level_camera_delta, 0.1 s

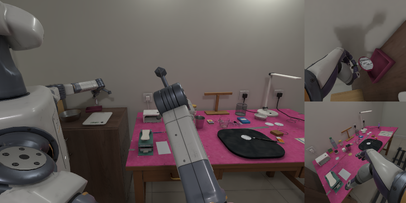R 74 228 526, -31 67 68, 90 -2 43, 96, tips 15 -12 123, 21 106 124, 4 106 125, -13 107 122, -28 104 102. L -533 371 1243, -61 79 6, 7 13 -99, 0, tips 18 -35 106, 19 -55 107, 7 -44 66, -10 -42 59, -22 -41 53. Base. Camera 533, -1 32 95, 100 3 0

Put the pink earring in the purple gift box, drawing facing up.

R500500500 L495506503502496500500t500497498i500504498m500500500r500500499l500500500 B500500500
